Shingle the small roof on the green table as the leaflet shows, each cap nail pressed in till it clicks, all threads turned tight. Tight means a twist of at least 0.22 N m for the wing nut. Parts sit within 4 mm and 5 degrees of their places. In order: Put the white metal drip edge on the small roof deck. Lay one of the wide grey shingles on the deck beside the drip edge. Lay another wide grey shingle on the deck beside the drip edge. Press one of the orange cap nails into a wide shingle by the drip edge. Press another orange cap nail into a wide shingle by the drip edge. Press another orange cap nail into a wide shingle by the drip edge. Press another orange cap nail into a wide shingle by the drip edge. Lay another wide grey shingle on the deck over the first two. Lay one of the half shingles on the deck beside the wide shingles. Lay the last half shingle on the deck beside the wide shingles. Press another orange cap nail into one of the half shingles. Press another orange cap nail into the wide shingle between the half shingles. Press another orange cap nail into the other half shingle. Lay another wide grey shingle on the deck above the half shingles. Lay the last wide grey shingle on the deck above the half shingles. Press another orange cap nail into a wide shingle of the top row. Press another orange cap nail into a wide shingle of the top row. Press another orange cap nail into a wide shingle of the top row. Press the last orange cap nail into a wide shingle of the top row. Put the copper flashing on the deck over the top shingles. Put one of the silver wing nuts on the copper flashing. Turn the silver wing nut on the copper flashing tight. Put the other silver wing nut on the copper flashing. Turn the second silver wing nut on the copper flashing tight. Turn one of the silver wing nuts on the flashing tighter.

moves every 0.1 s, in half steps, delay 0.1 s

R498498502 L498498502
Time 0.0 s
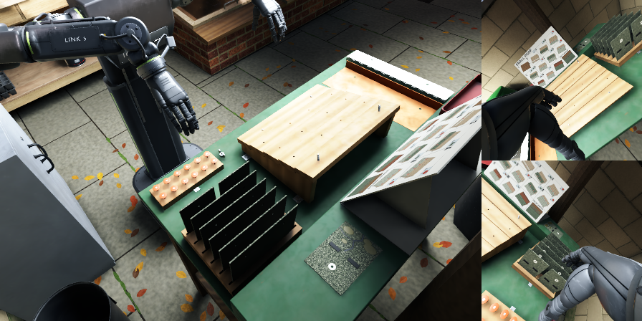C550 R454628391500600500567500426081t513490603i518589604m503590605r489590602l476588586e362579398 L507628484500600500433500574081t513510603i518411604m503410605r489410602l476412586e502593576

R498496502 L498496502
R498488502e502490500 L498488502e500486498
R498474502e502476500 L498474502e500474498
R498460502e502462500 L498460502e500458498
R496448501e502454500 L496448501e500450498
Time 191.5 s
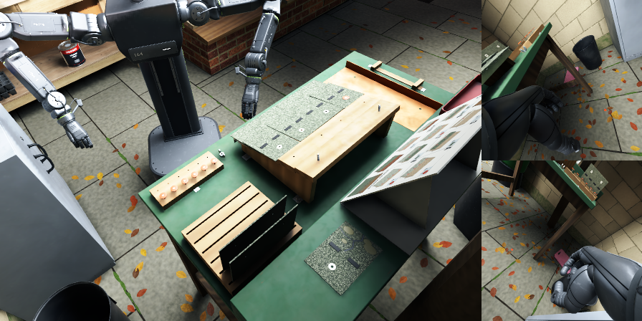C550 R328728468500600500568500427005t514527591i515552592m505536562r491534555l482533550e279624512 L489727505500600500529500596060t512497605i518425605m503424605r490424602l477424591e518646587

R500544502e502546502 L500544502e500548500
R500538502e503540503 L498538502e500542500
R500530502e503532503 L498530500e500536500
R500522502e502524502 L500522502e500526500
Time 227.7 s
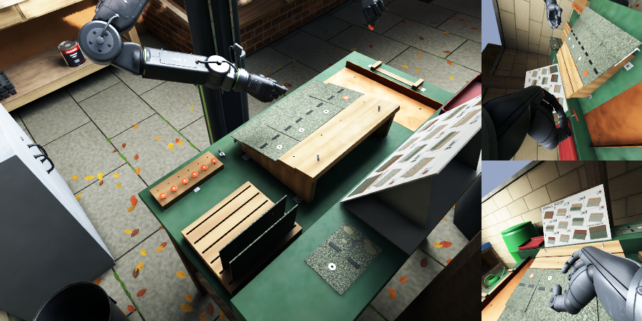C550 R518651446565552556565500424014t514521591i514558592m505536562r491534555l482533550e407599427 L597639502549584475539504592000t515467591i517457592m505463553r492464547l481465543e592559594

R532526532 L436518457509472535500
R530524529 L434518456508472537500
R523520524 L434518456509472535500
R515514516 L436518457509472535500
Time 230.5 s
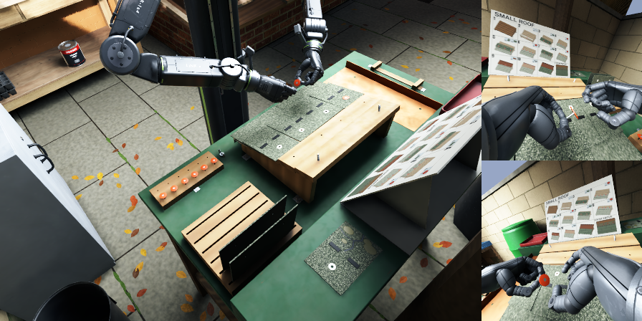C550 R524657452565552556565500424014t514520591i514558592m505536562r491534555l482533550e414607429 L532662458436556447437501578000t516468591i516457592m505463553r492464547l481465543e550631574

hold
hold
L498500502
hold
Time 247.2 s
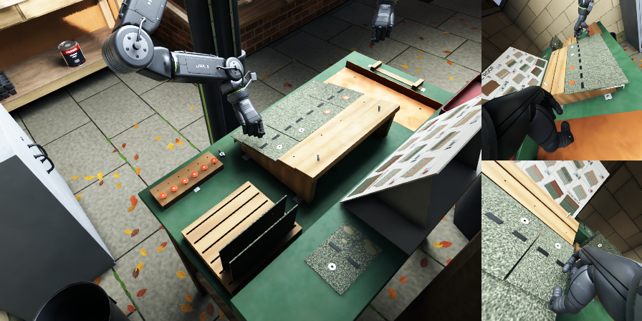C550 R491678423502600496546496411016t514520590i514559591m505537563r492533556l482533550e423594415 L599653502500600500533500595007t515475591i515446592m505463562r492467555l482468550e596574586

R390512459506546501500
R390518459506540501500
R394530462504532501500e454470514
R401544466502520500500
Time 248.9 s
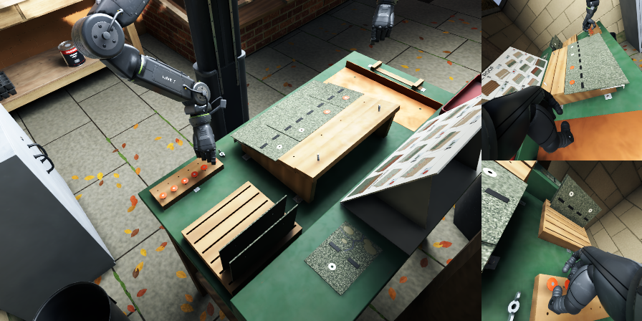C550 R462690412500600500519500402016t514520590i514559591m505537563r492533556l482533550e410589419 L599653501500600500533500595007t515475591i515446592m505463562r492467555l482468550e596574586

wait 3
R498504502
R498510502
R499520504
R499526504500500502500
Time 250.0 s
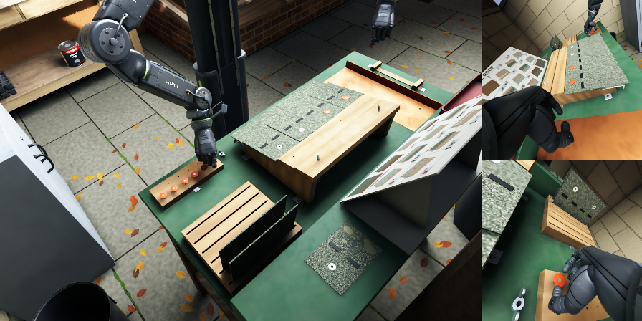C550 R462695412500600500519500402016t514520590i514559591m505537563r492533556l482533550e412593419 L599653501500600500533500595007t515475591i515446592m505463562r492467555l482468550e596574586

hold
R498500502t500503500i500497500
Rt501505500i501495500
hold
Ri500495500
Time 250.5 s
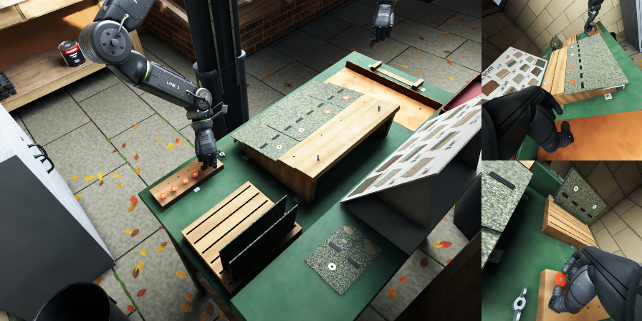C550 R462695412500600500519500402011t514523590i514556591m505537563r492533556l482533550e413593420 L599653501500600500533500595007t515475591i515446592m505463562r492467555l482468550e596574586

Rt500499500i499500500
Rt499500499i500498499m500500499r500501499
R500498502t500501498i501497498m500500497r500500498l500500498
R500490502t500503499i501495499r500500497l501500498
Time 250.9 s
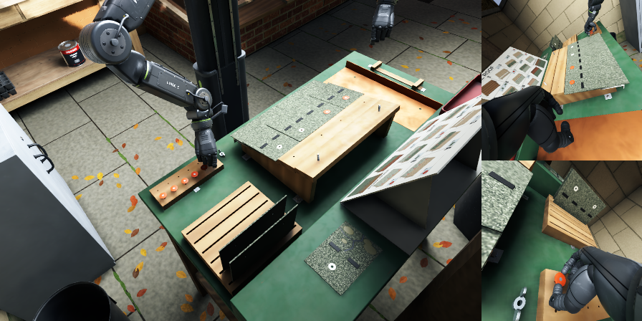C550 R462695412499600500519500402010t514523590i515554591m505537562r492534555l482533550e413593420 L599653501500600500533500595007t515475591i515446592m505463562r492467555l482468550e596574586

R500478502m500500497
R502458502m500500497r500500498l501500498
R511438505t500504499r500500498
R533424507498496500500t500504499i500497499m500500497r500500498l500500498
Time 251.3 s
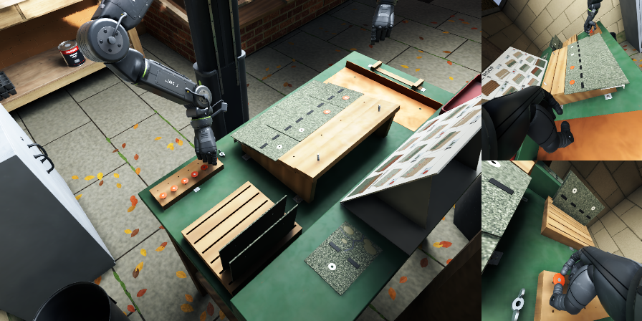C550 R462691412499600500519500402006t514525590i515551591m505537558r492533552l483533547e410589419 L599653501500600500533500595007t515475591i515446592m505463562r492467555l482468550e596574586

R559422513496488499500r500500498l500500498e503476486
R576436519496478499500t500500501i499502501m500500505r500501504l500500504
R560460516496478499500t500500501
hold
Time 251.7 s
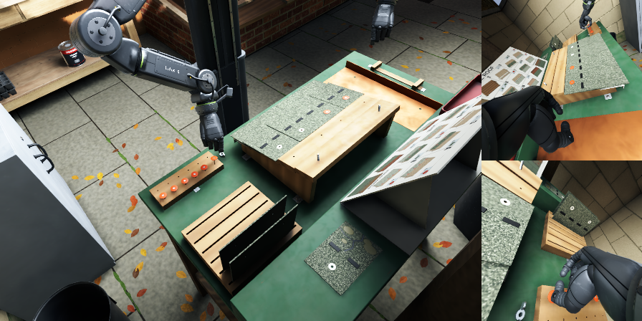C550 R472679415500600498527498404003t514527590i515550591m506536559r492533553l482533548e411587417 L599653502500600500533500595007t515475591i515446592m505463562r492467555l482468550e596574586

Rl500500501
hold
Rt500499500i500501500
R491502502496502501500t499493502i499506500
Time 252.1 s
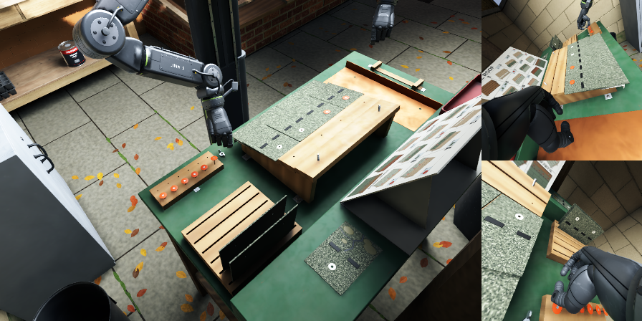C550 R474677415500600498531498405005t514527590i515552592m506537562r492534555l482533550e412587417 L599653502500600500533500595007t515475591i515446592m505463562r492467555l482468550e596574586

R483508502492504500500t499492501i499508500
R466518505483510502500
R448528505473514502500t500497499
R443536506469516501500
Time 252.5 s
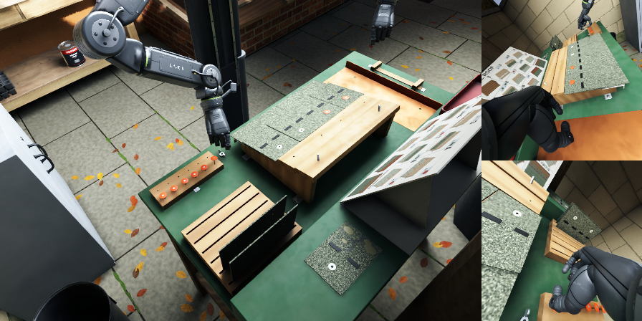C550 R469680415499599489526490404016t514520591i514560592m506537562r492534555l482533550e412589418 L599653501500600500533500595007t515475591i515446592m505463562r492467555l482468550e596574586

R448542503471514502500e495552530
R463540500481510502500e488548534
R476534499489506502500e490536528
R486520497
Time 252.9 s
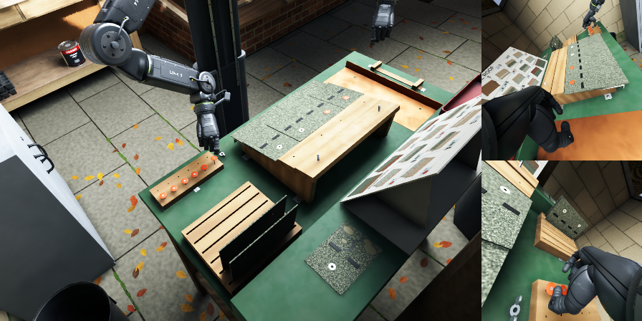C550 R462687415497597477520478405016t514519590i514560592m506537562r492534555l482533550e411597423 L599653502500600500533500595007t515475591i515446592m505463562r492467555l482468550e596574586

hold
hold
hold
R500506500
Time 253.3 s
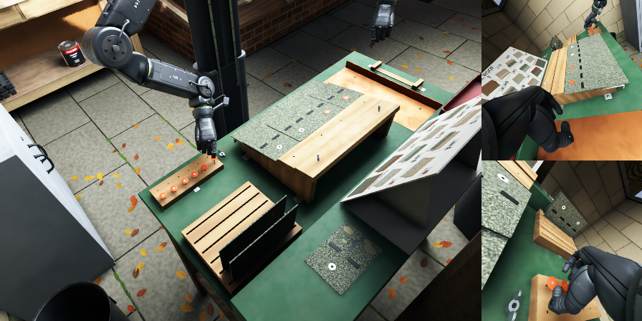C550 R462688414496597476520477405016t514519590i514560592m506537562r492534555l482533550e410598424 L599653501500600500533500595007t515475591i515446592m505463562r492467555l482468550e596574586

R498514498500500498500
R499524496
R497530493499502496500
R497526493
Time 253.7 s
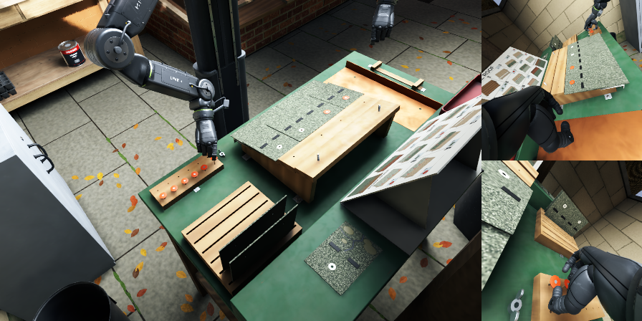C550 R462692413498597476519477405016t514519590i514560592m506537562r492534555l482533550e412600424 L599653501500600500533500595007t515475591i515446592m505463562r492467555l482468550e596574586

R499518496
R498510500
hold
hold
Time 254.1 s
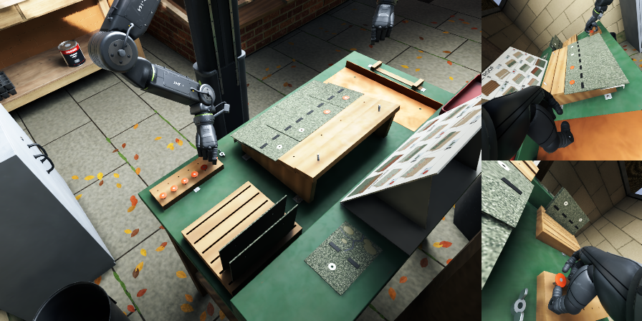C550 R462694413498597476518476405016t514519590i514560592m506537562r492534555l482533550e412601425 L599653501500600500533500595007t515475591i515446592m505463562r492467555l482468550e596574586

Rt500503500i500497500
Rt501505500i501495500
Ri501495500
Ri501495500
Ri500496500
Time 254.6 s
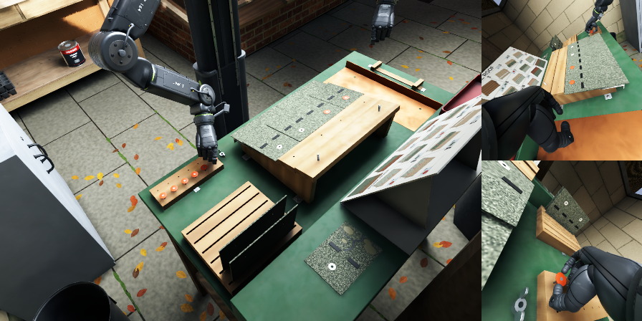C550 R462694413498597476518476405009t515524591i515555592m506537562r492534555l482533550e412601425 L599653501500600500533500595007t515475591i515446592m505463562r492467555l482468550e596574586

Rt500501500
Rt500502500
Rt499499499i500498499
Rt500502498i501496498m500500498r500500498l500500499
Rt500499500i500499500m499500500r500499500l500499500
R498498500t500502500i500498500r500500499l500500499
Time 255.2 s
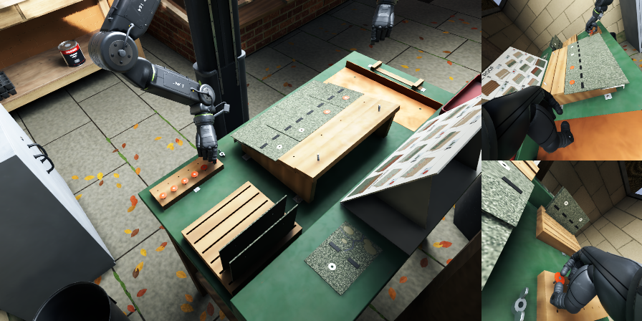C550 R462694413498597476518476405005t515526590i515550591m505537561r492534555l482532550e412601425 L599653501500600500533500595007t515475591i515446592m505463562r492467555l482468550e596574586

R498496502t500500501i499502501m500500501r500500501l500500501
R500490502t500501501
R499482506
R500472508i500501500
R502456511
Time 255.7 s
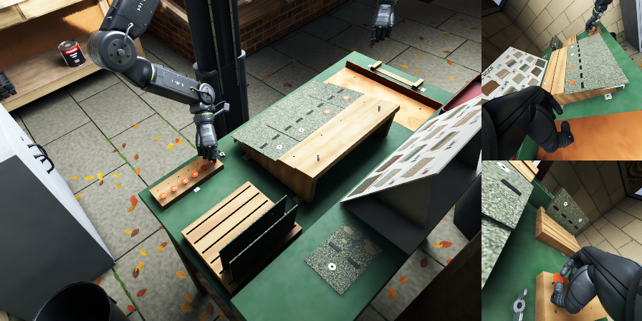C550 R462692413498597476518476405005t515527591i515552592m505537562r492534555l482533550e411600424 L599653501500600500533500595007t515475591i515446592m505463562r492467555l482468550e596574586

R508442512500498500500
R531432509500494500500e479478501
R558430505500486500500e482492508
R580440508502476502500e494504507
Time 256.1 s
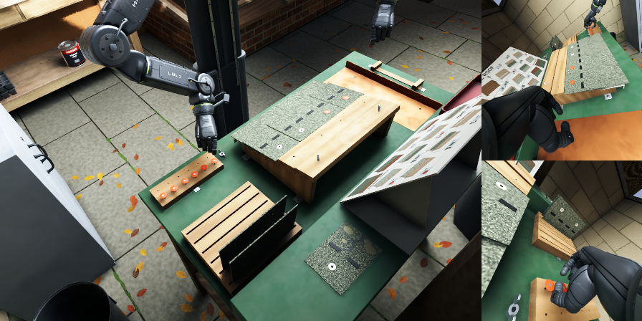C550 R465683415498597476520477405005t515527591i515552592m505537562r492534555l482533550e408596424 L599653501500600500533500595007t515475591i515446592m505463562r492467555l482468550e596574586

R590454512502466502500e509508498
R593466517502458502500
R594474521500454502500
R594476521500452502500
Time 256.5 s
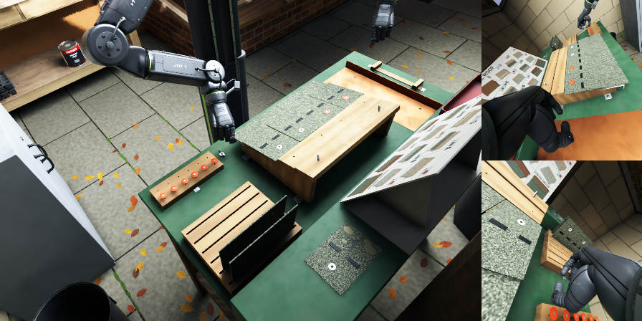C550 R480675417501597477539478410005t515527591i515552592m505537562r492534555l482533550e411598424 L599653501500600500533500595007t515475591i515446592m505463562r492467555l482468550e596574586

R593478523502450500500
R591478523502450500500
R591478523502452502500
R592478521502452502500e546502476
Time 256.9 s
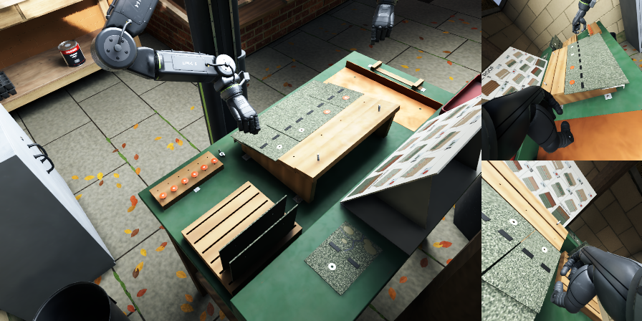C550 R498671421507597479565480427005t515527591i515552592m505537562r492534555l482533550e416600421 L599653502500600500533500595007t515475591i515446592m505463562r492467555l482468550e596574586

R594478521503452503500
R594478521503450503500
R592480521502452502500
R590484520502456500500
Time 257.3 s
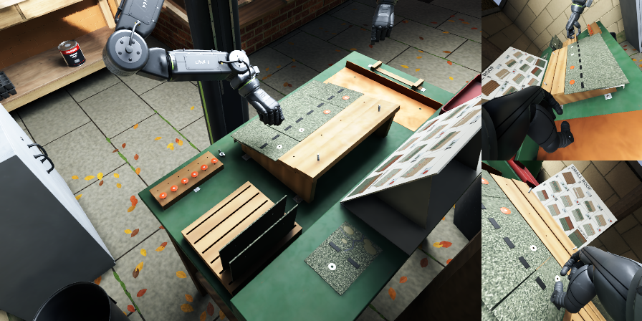C550 R514668425510598482584482448005t515527591i515552592m505537562r492534555l482533550e425600417 L599653501500600500533500595007t515475591i515446592m505463562r492467555l482468550e596574586

R586492517502460500500
R575508513502472500500
R559520509502482500500e559512493
R538524504
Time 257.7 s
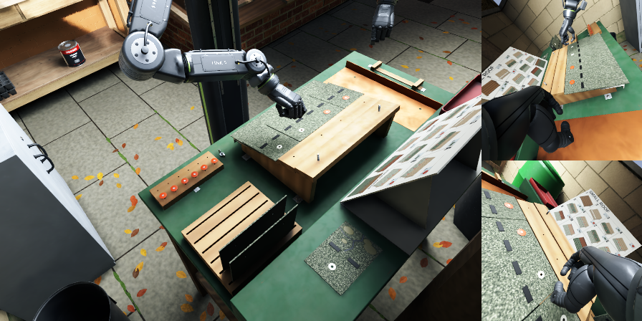C550 R528668427512598485592483465005t515527591i515552592m505537562r492534555l482533550e435602415 L599653502500600500533500595007t515475591i515446592m505463562r492467555l482468550e596574586

R520518500500496500500
R506510499
hold
hold
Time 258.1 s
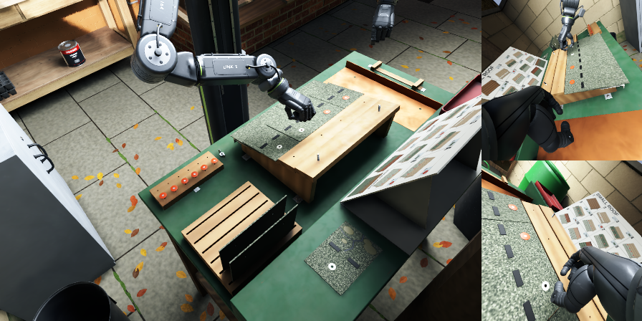C550 R531671427512598485593484466005t515527591i515552592m505537562r492534555l482533550e439603415 L599653502500600500533500595007t515475591i515446592m505463562r492467555l482468550e596574586

hold
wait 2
R498500502497500497500
R498500502492500492500
R498500502483500486500
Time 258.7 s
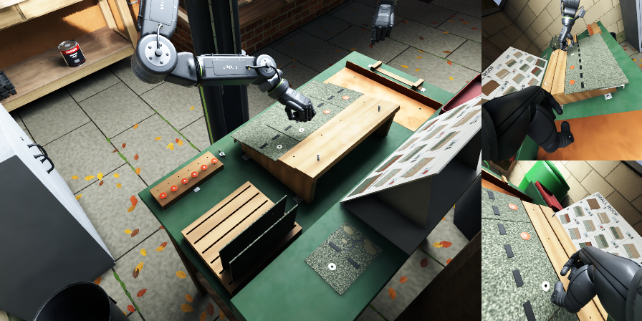C550 R531671427514598484592482467005t515527591i515552592m505537562r492534555l482533550e438604415 L600653502500600500533500595007t515475591i515446592m505463562r492467555l482468550e596574586

R496500501474500480500
R495500503467500474500
R495500503463500471500
R497502503464500469500e486536534
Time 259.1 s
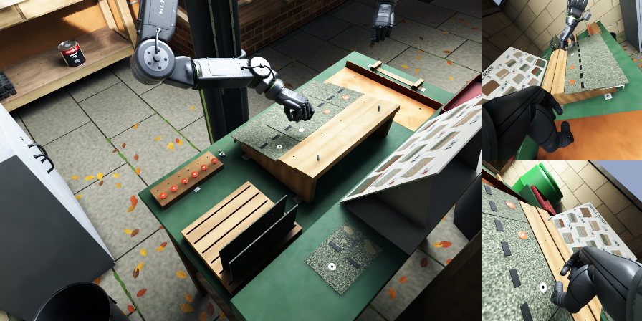C550 R531671427526591468589465471005t515527591i515552592m505537562r492534555l482533550e435609420 L599653502500600500533500595007t515475591i515446592m505463562r492467555l482468550e596574586

R497502503464502469500
R497502503464500469500
R497502503462500469500
R498502502462500469500
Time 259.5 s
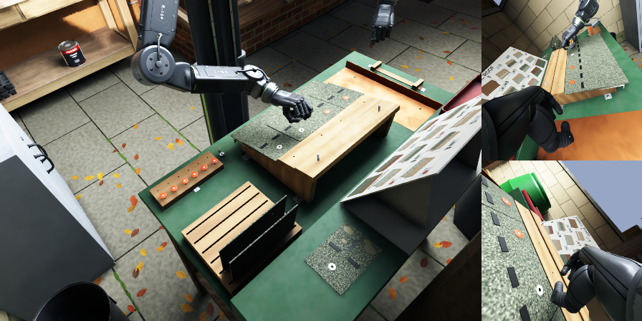C550 R532671426542574448580442482005t515527591i515552592m505537562r492534555l482533550e433615426 L599653502500600500533500595007t515475591i515446592m505463562r492467555l482468550e596574586

R498502502462500469500
R500504502467500472500
R500506502474500480500
R500508502483500486500
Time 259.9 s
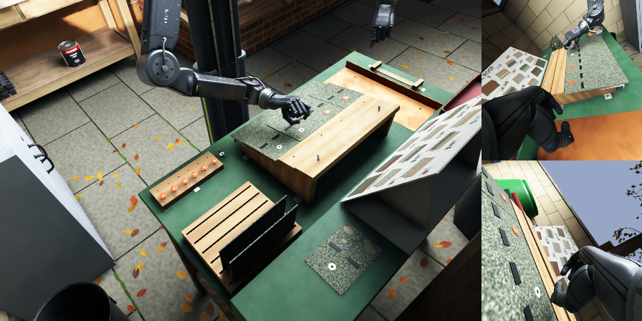C550 R532671426552556436570429494005t515527591i515552592m505537562r492534555l482533550e435620430 L599653502500600500533500595007t515475591i515446592m505463562r492467555l482468550e596574586

R500510500
R498510500
R498510498
R498510500
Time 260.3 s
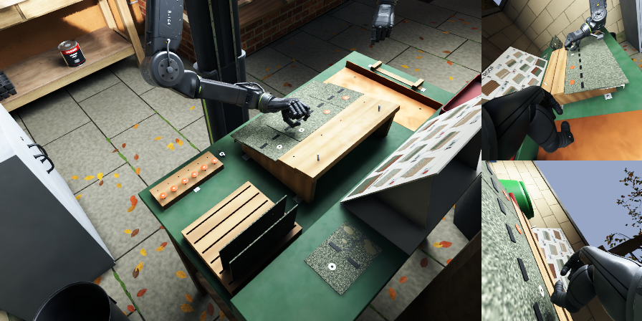C550 R533673426553554434568427496005t515527591i515552592m505537562r492534555l482533550e436621432 L599653502500600500533500595007t515475591i515446592m505463562r492467555l482468550e596574586

R500508500
R500508500
R498506498
R498506500
